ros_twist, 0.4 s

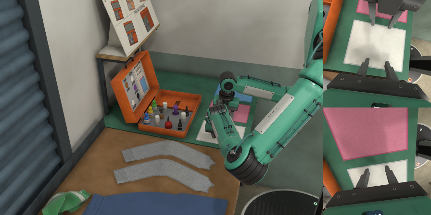R 422 -90 29, -1 -1 -100, -100 0 1, 46. L 418 44 32, -1 -47 -88, -100 1 1, 47. Base. Camera 251 1264 999, 28 -78 -55, -95 -32 -3

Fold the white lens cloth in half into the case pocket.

right_twist: {linear: {x: 0.002, y: 0.002, z: -0.012}, angular: {x: 0.01, y: 0.00, z: 0.01}}
right_gripper: {position: 0.046}
left_twist: {linear: {x: 0.006, y: 0.000, z: -0.009}, angular: {x: -0.01, y: 0.00, z: 0.00}}
left_gripper: {position: 0.047}
cmd_vel: {linear: {x: 0.000, y: 0.000}, angular: {z: 0.000}}
